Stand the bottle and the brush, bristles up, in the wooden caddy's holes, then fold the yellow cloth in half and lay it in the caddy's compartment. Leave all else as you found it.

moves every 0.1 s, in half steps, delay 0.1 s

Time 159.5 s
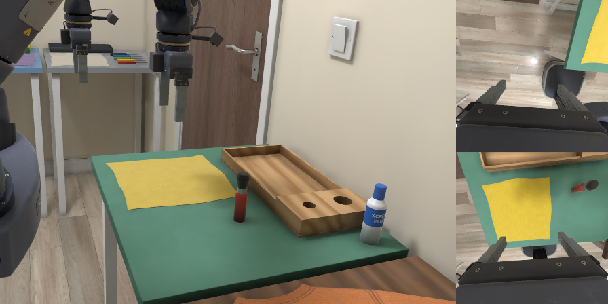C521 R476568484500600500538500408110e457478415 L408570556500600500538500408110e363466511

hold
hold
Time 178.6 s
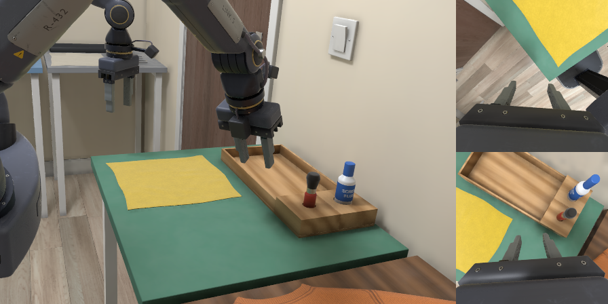C521 R520584461524594525587491451044e471485389 L439584535499600500460500408066e382471524

R424528538480446507500 L565526453500548500500
R424528538478448506497 L564526455500548500492
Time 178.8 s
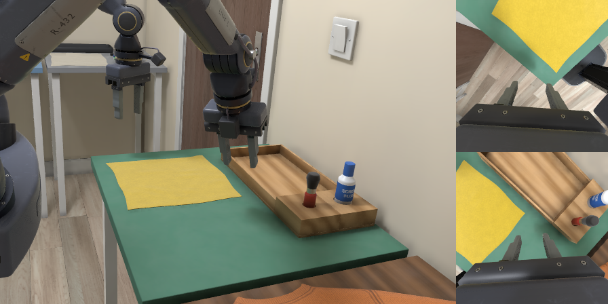C521 R512587465517596522595490469044e473486392 L447587530500600500444500417059e388474526

R425528536478448506500 L562526459501546498500
R427526537479448509500 L561526458501546498493
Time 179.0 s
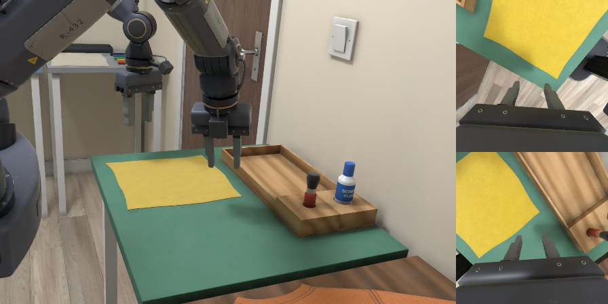C521 R504590469511598517599491489041e475488396 L453590525499600500431499428051e395477528

R425526536479446509500e518534551 L561526456501546498500
R425526534478446506500e514534555 L561526458500546500496
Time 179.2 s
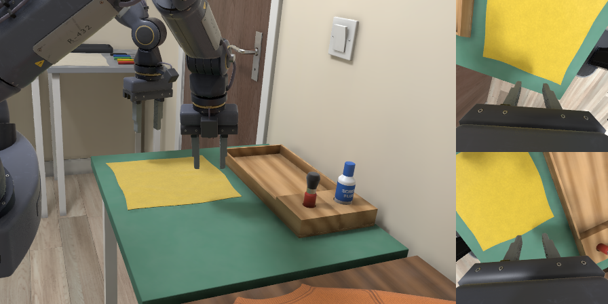C521 R496593473505599511599494509041e476491401 L460593521500600500419500441044e401480529

R441522528482456506500 L546520467500534500500
R455516520487468505500 L534514475500526500500
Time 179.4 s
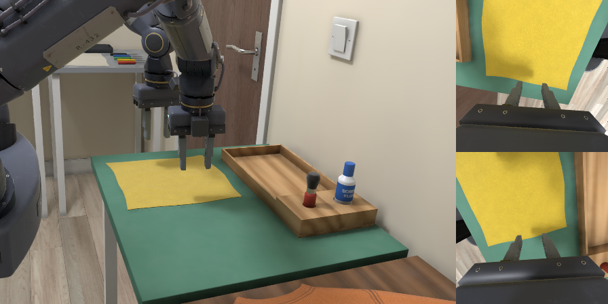C521 R491595475503600506597496523041e477494406 L465595518500600500413500451040e408484529

R475508509493484501500 L517506485501514498500
R490500503498494499500 L504500495
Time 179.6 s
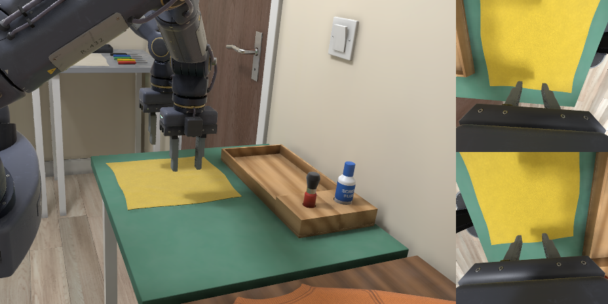C521 R485597478500600500593500537041e478497411 L469597515499600500408499461040e412486529

hold
hold
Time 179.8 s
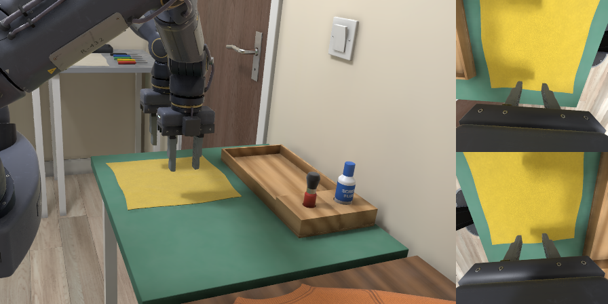C521 R485597478500600499592500539041e478497412 L470597515500600500408500462040e413486529

R499500497
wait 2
L496496498
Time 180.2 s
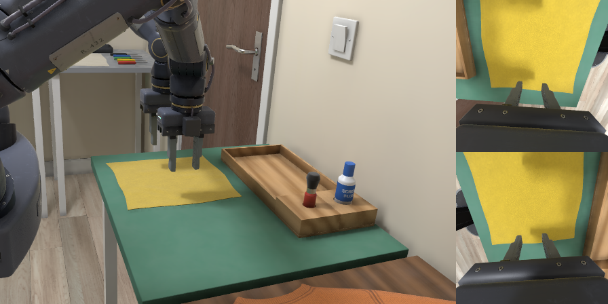C521 R485597478500600500592500538041e478497412 L470597515500600500408500462040e413486529

hold
hold
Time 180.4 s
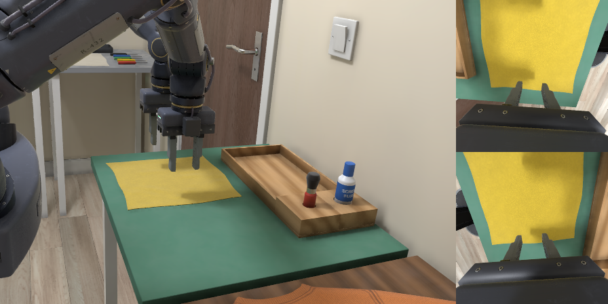C521 R485597478500600500592500538041e478497412 L469597515500600500408500462040e412486529

hold
R498526499 L501526498
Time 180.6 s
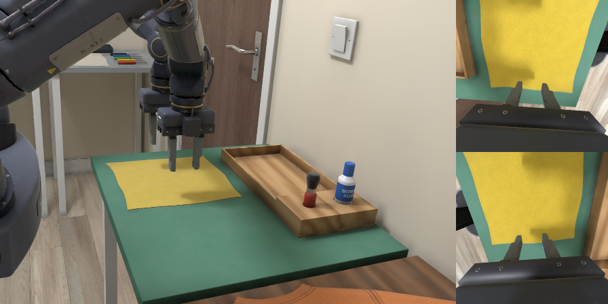C521 R485597478500600500592500538041e478497412 L469597515500600500408500462040e412486529

R498552499 L502554496
R498564499500502500500 L503566497498502499500
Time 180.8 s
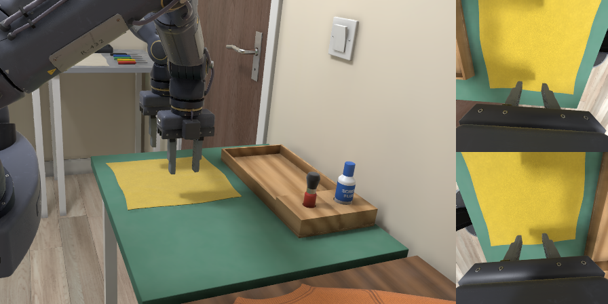C521 R485601478500600500592500538041e478498413 L469601515500600500408500461040e413487529

R498554499502502501500 L503554497
R498540499 L499540497
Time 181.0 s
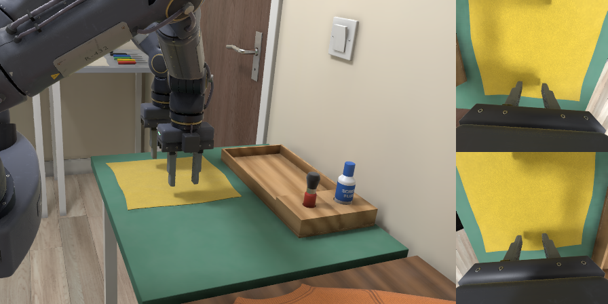C521 R485607478500600500593500538041e479501415 L470607515500600500407500462040e417491530

R499524497 L499526497500500500500
R499510497
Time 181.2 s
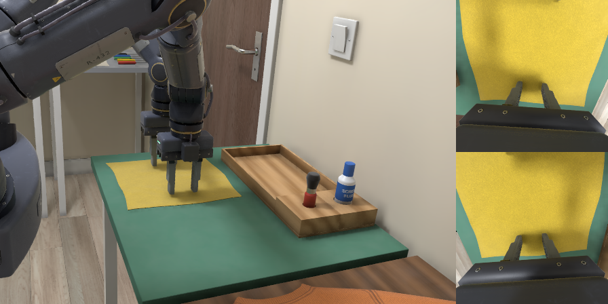C521 R485611478500600500593500538041e481504417 L470611514500600499407500462040e420493531

R498502499 L498502499
R498500499500500500497
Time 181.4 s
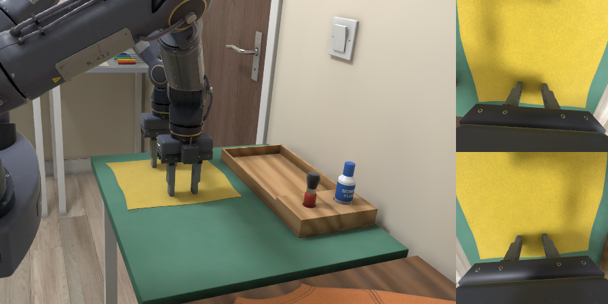C521 R485612478500600500593500538041e481504417 L470612514500600499407500462040e421494531

R498500499500500500496
R498500499500500500508
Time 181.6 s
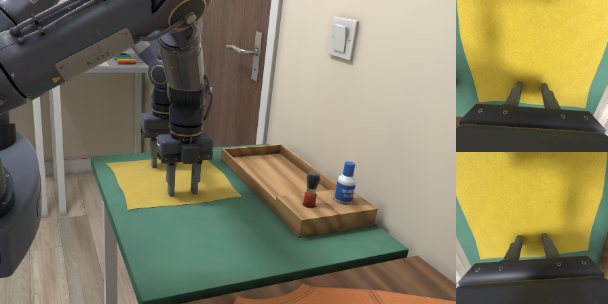C521 R485612478500600500593500538041e481504417 L470612514500600499407500462040e421494531

hold
hold
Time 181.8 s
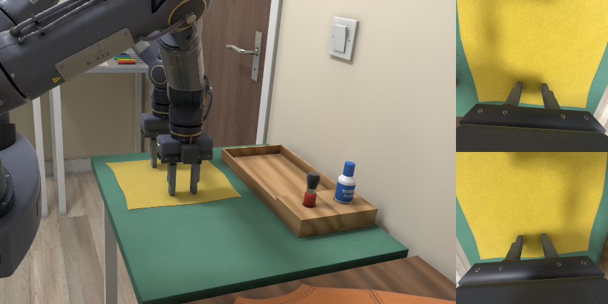C521 R485612478500600500593500537039e481504417 L470612514500600499407500462040e421494531

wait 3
R499502497500500500490 L499502497500500500490
R500504496500500500490 L499502497500500500490
R500504496500500500490 L500502496500500500490
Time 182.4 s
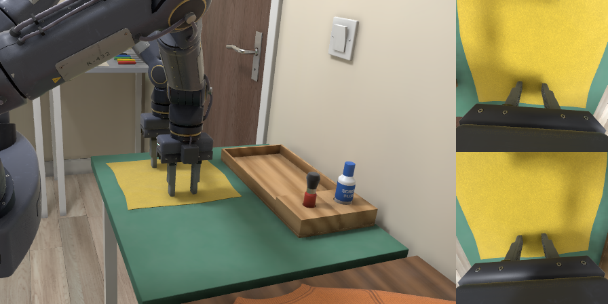C521 R485612478500600500593500537039e481504417 L470612514500600500407500462040e421494531

R500504496500500500490
R500504494500500500490 L500502494
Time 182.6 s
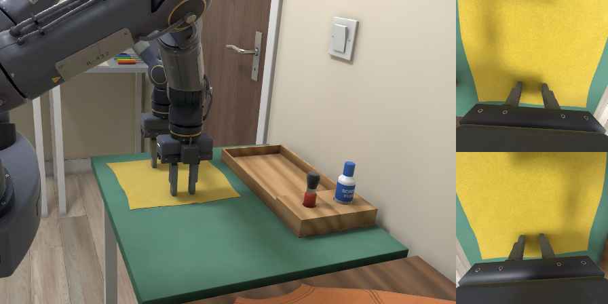C521 R485612478500600500593500537030e481504417 L470612514500600500407500462040e421494531

R500504494500500500490 L500502494500500500490
R502504494500500500490 L500502494500500500490
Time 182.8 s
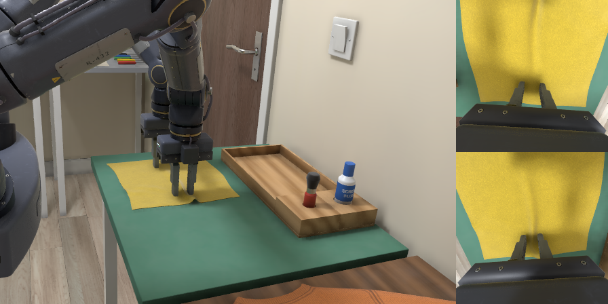C521 R485612478500600500593500537021e481504417 L470612514500600500407500462031e421494531

R503504493500500500490 L500502494500500500490
R503504493498500499490 L500502494500500500490
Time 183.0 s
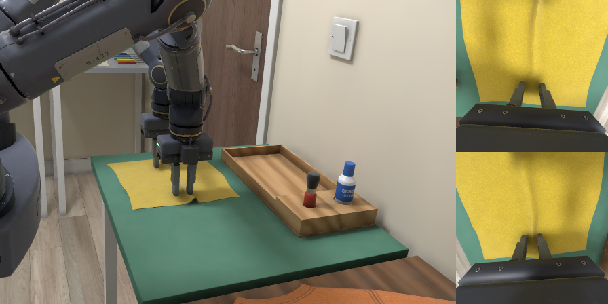C521 R485612478500600501593500538021e481504417 L470612514500600500407500462026e421494530

R500504494498500499492 L500502496500500500490
R500504496500500500494 L500502496500500500492
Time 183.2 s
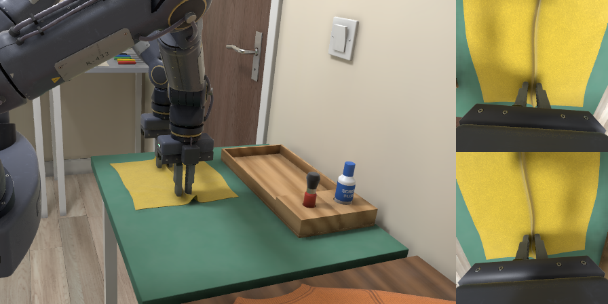C521 R485612478500600501593500538011e481504416 L470612514500600500408500462016e421494530

R500504496500500500500 L500502496500500500494
hold
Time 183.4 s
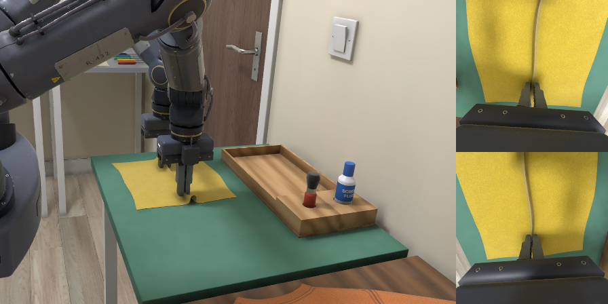C521 R485612478500600501593500538002e481504416 L470612514500600500408500462007e422494530

hold
R504470495 L503470497
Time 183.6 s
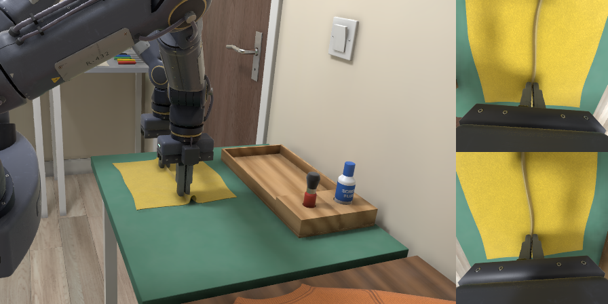C521 R485612478500600501593500538002e481504416 L470612513500600500408500462003e422494530

R508436497502500496500 L509436499500500496500
R511406500502500494500 L512406498502500494495
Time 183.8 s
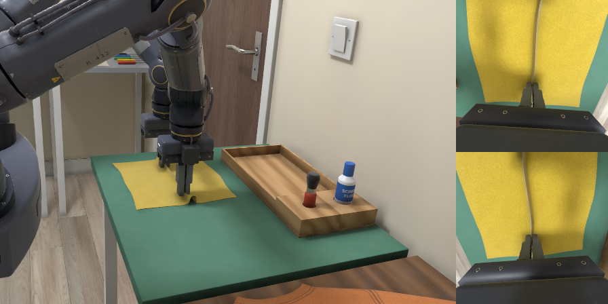C521 R485610477500600500593500538002e481503415 L471610513500600500408500462003e421493530

R511398500502500494500 L512398498502500494500
R520392499502500494500 L520392499502500494500
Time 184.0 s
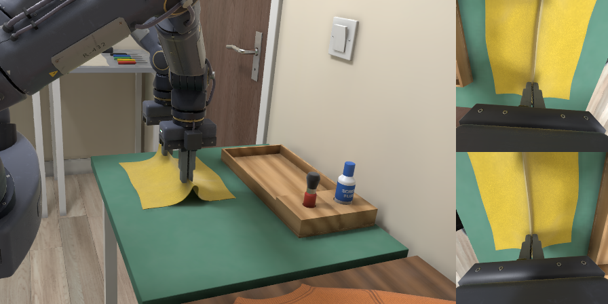C521 R487601477502600501593498538002e478498412 L472601513502600501408502462002e416488529

R530400501502500494500e484468470 L528398501502500494500
R550410503504500491500e490480477 L550410503504500491500
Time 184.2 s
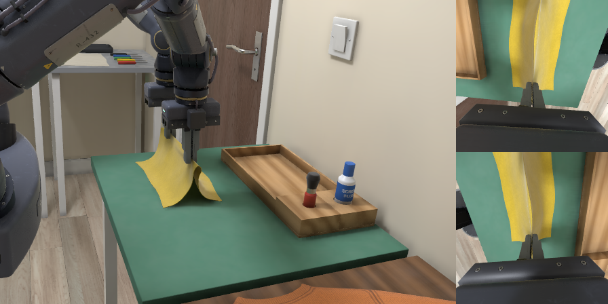C521 R489590477504600502593496538002e475492409 L474590513504600501408505462002e411483527

R573426502503500486500e494488482 L572426504505500487500
R592452503506500481500 L592452503507500483500
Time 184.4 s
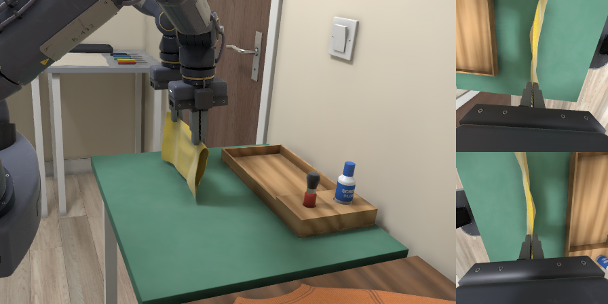C521 R492582478506600503592494538002e474490406 L477582514506600502408507462002e408481526

R604474506508500480500 L604474504508500480500
R607488507508500480500 L608488505509500478500e553532492
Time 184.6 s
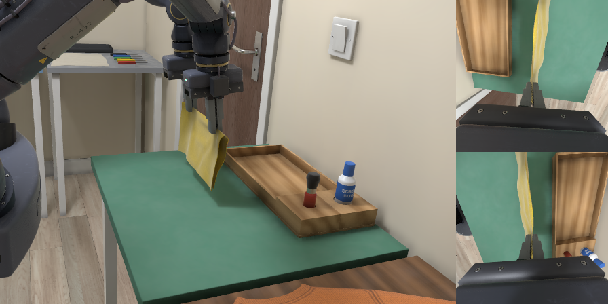C521 R503574478513599505592486537002e474489405 L488574514513599505408514462002e411482524

R605494506508500481500 L605494508508500480500
R603498512508500481500 L602498514508500480500
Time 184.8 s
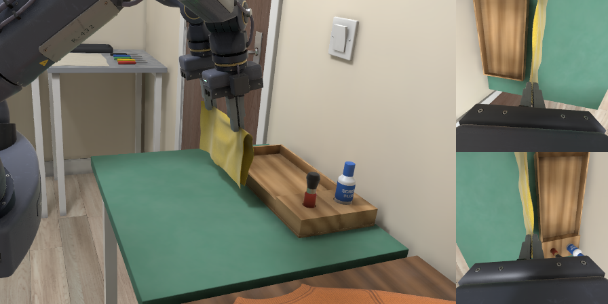C521 R515573479520598508590478537002e475491405 L500573515520598508410521463002e417485523

R601502518508500481500 L600502519508500480500
R595504526508498480500 L595506526508500480500
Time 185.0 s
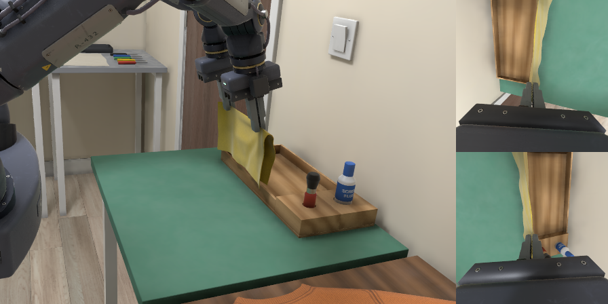C521 R525573481526596511589472536002e477494406 L510573516526596510411528463002e422489522

R587506531508498481500 L589508530508500481500
R585506535508500481500 L588508534507500483500
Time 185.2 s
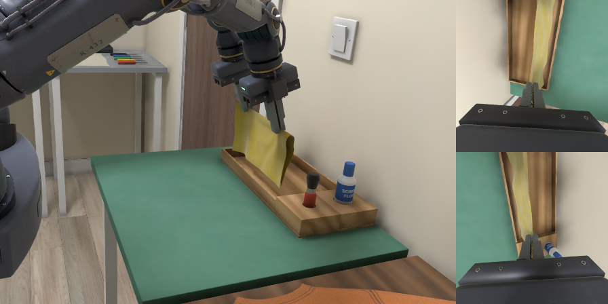C521 R536573483532594514587465536002e479498409 L521573519532594513413535464002e428493521

R583508534507500483500 L585508535507500483500
R583510534507500483500 L585510535508500481500
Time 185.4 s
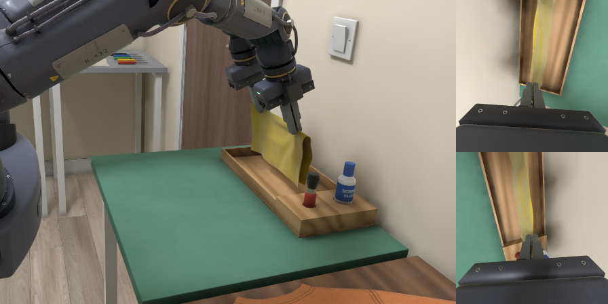C521 R545574487538591516584459535002e481503413 L530574523538591515415540465002e433498520

R580512533507500483500 L581512533507500483500
R562520528505500487500 L563522526505500487500
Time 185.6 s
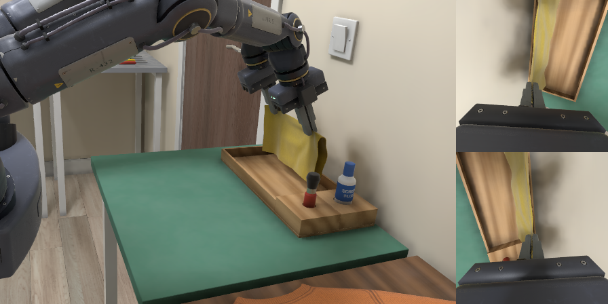C521 R554575490543589518582454534002e483509418 L539575526543589517418546466002e438504519

R538530518503500493500 L539530516504500491500
R510540506 L513540505
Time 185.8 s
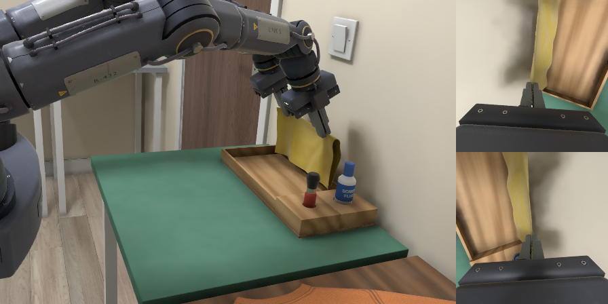C521 R562577493547586520580450533002e484516422 L547577529547587518420550467002e442510517

R491544496500500500500 L493544497500500500500
R470546488499500502500e509502482 L470548488498500504500
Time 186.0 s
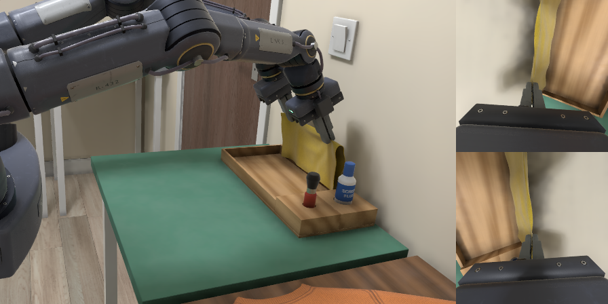C521 R564582494547586520579449533002e484519424 L549581530548585519421552467002e444514517

R457544483498500504500 L457544484498500504500
R450542480498500504500 L450542480498500504500
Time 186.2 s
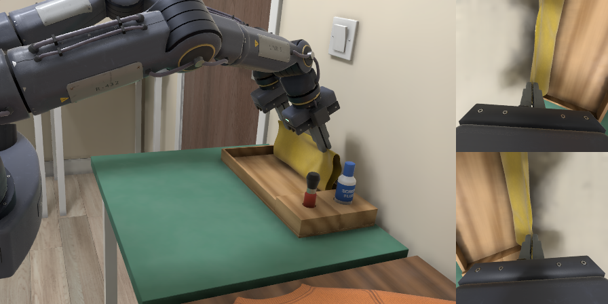C521 R562587493547586519580449533002e485519422 L547587529547586519420551467002e443513518

R446542478498500504500 L446542478498500506500
R448542479498500504500 L448542479498500506500
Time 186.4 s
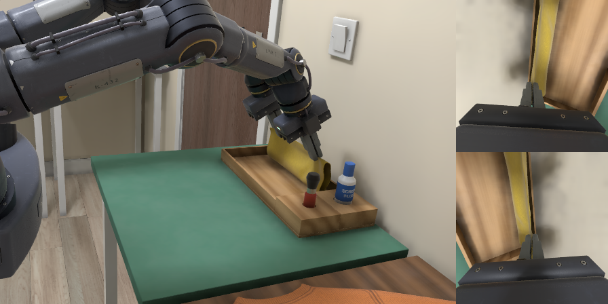C521 R557591491546587519580451533002e485517420 L542591527546587518420550467002e441511519

R448542479498500506500 L450542480498500506500e493492508
R450542480498500506500 L450542480e494492504
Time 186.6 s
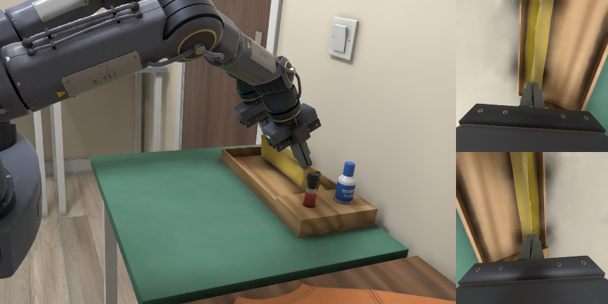C521 R551596489545588519581452534002e485514418 L536596525544588518419548466002e440508519

R452540480498500506500 L450540480498500504500e496492500
R455538479 L454538481498500504500
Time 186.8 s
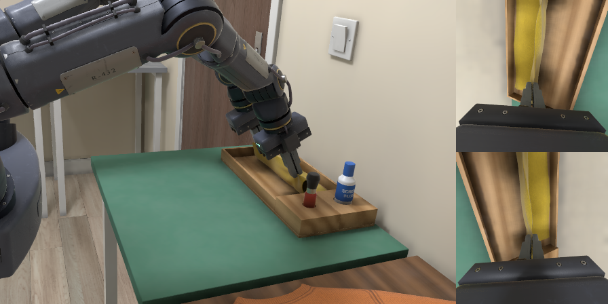C521 R546601487543589518582454534002e485512417 L531601523543589517418546466002e439507520

R457532483498500504500 L459534483498500506500
R472522489 L472522489
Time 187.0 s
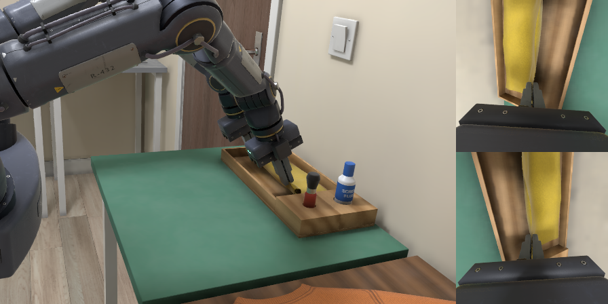C521 R542605485542589517582455534002e484511416 L527605521542589516418545466002e439506519

R489506495
hold
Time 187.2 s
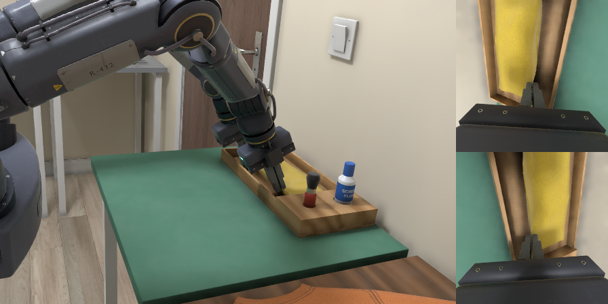C521 R538608484541590517583456534002e484510416 L523608520541590516417543465002e439506519

hold
R498498499500500500513 L498498499501500498513
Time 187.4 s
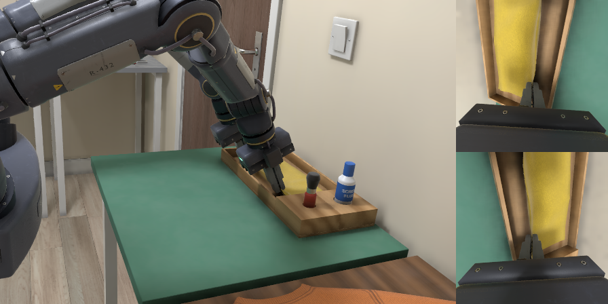C521 R538608484541590517583456534002e484510416 L523608520540590516417543465002e439506519

hold
hold
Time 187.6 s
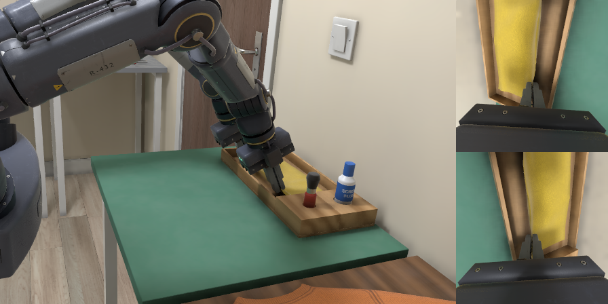C521 R538608484540590517583456535002e484510416 L523608520541590516417544465002e439505519

hold
hold
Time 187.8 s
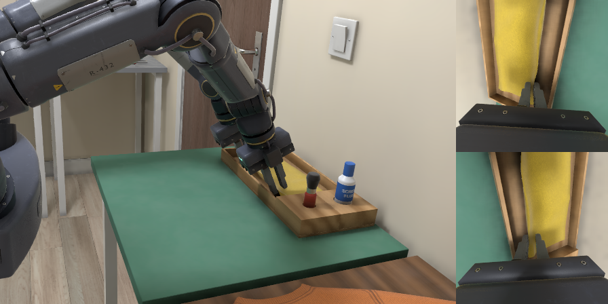C521 R538608484540590517583456534015e484510416 L523608520541590516417544465014e439505519

hold
R498494499 L496494498
R491476496 L491476496
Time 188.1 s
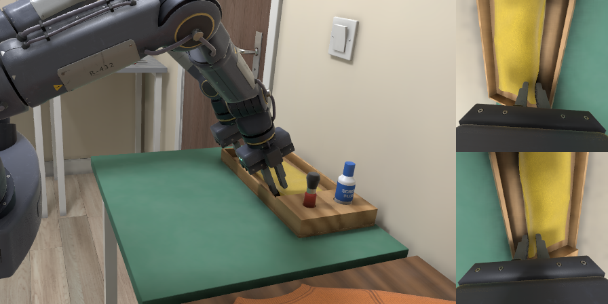C521 R538608484540590517583456535015e484510416 L523608520541590516417544465015e439505519

R483456495500500500503 L483458493502500501503
R477446493 L478446491
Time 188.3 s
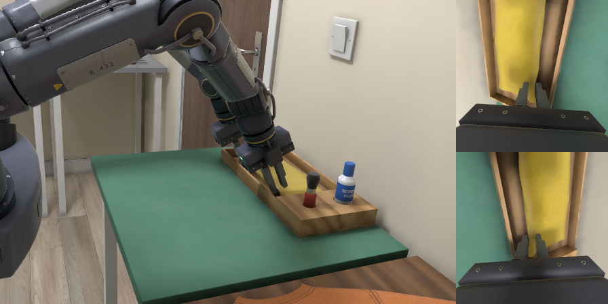C521 R538606484540590517583456535015e484509416 L523606520541590516417544465015e438504519

R471444490500500500526 L472442489500500500526
R459436485e482452471 L459436485
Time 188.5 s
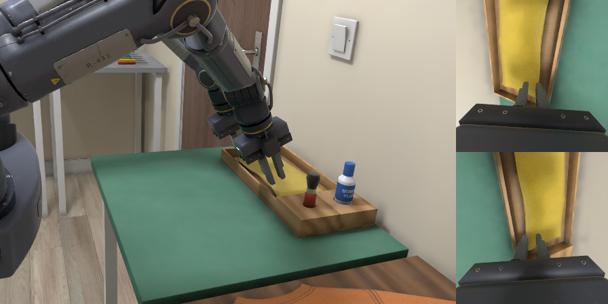C521 R536602483541590517583456535016e482505414 L521602519541590517417544466015e435500518

R447426481500500500533 L447428481500500500540
R442420474 L439420475500500500532
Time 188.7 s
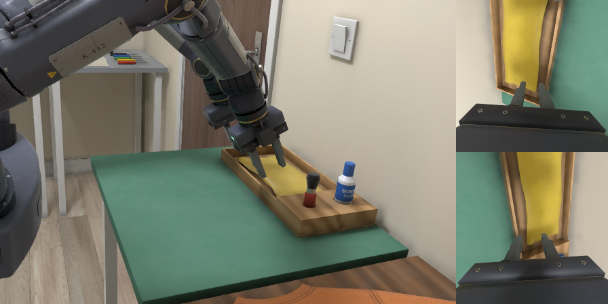C521 R531594482541590517583456535041e480499411 L517594517541590516417544466033e431494518

R437420474500500500525 L438420472499500502532
R444432477 L447432476
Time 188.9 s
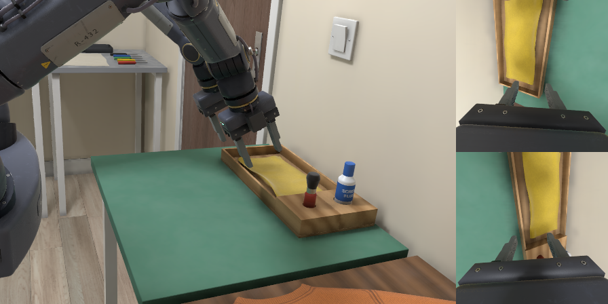C521 R526586479541590517583456534065e476492407 L511586515541590516417544466062e424486517

R459448483 L459448483
R476470490 L476472490
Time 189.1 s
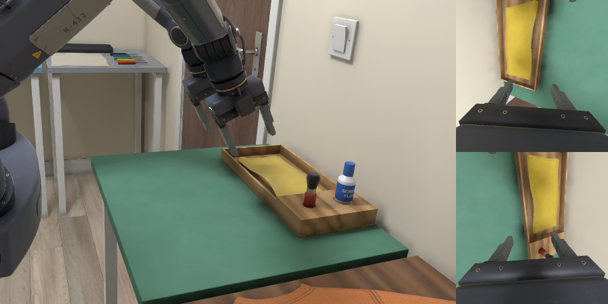C521 R519578477541590517583455534080e471486403 L505578512541590516417544466080e417481517

L491490496500500500500
R498500499
